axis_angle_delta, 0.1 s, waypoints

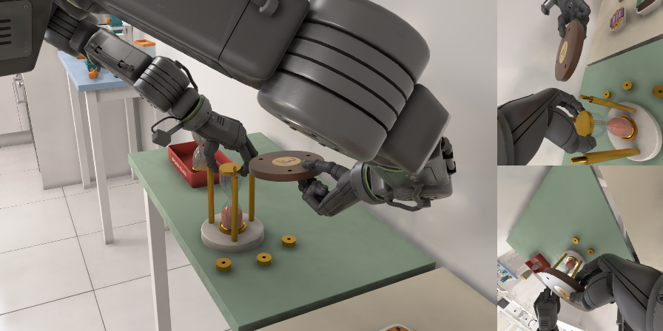R 427 -268 199, 5 99 11, 1 11 -99, 9, tips 13 28 104, 20 49 105, 6 49 106, -8 35 49, -18 34 45. L 434 -91 144, 30 19 -93, -62 79 -4, 39, tips 13 -11 105, 20 -63 105, 5 -63 105, -8 -36 47, -18 -35 43. Base. Camera -127 -685 533, 65 63 -42, 70 -71 1

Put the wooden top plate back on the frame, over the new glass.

right position: 0.0 0.3 0.0; rotation: -0.93 -0.37 0.00 0.5; gripper: 0.0; thumb: 0.1 1.4 -0.4; index: -0.1 -0.7 -0.2; middle: -0.1 -0.7 -0.3; ring: 0.0 0.1 -0.2; little: 0.0 0.1 -0.1
left position: 0.0 0.0 4.0; gripper: 5.1; thumb: 0.0 0.4 0.0; index: 0.0 -0.7 0.0; middle: 0.0 -0.7 0.0; ring: 0.0 0.1 0.5; little: 0.1 0.2 0.4
base: 0.1 0.0 0.0
